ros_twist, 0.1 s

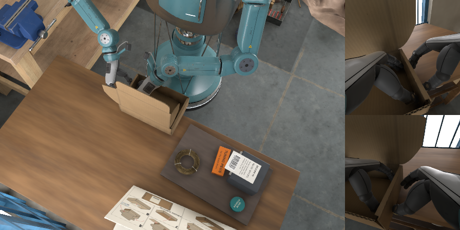R 478 -66 39, 3 66 -75, 100 -9 -4, 57, tips 9 12 124, 19 84 125, 4 84 125. L 480 -33 33, 1 -52 -86, -100 -6 2, 86, tips 16 4 124, 21 -96 126, 4 -98 126. Base. Camera 952 346 1252, -35 -15 -92, -46 89 3

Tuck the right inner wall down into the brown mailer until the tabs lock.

right_twist: {linear: {x: 0.000, y: 0.000, z: 0.000}, angular: {x: 0.00, y: 0.00, z: 0.00}}
right_gripper: {position: 0.058}
right_thumb: {thumb_x: 0.000, thumb_y: 0.000, thumb_z: 0.000}
right_index: {index_x: 0.000, index_y: 0.000, index_z: 0.000}
right_middle: {middle_x: 0.000, middle_y: 0.000, middle_z: 0.000}
left_twist: {linear: {x: 0.005, y: -0.009, z: 0.010}, angular: {x: 0.00, y: 0.00, z: 0.00}}
left_gripper: {position: 0.083}
left_thumb: {thumb_x: -0.012, thumb_y: 0.003, thumb_z: 0.006}
left_index: {index_x: 0.000, index_y: 0.000, index_z: 0.000}
left_middle: {middle_x: 0.000, middle_y: 0.000, middle_z: 0.000}
cmd_vel: {linear: {x: 0.000, y: 0.000}, angular: {z: 0.00}}
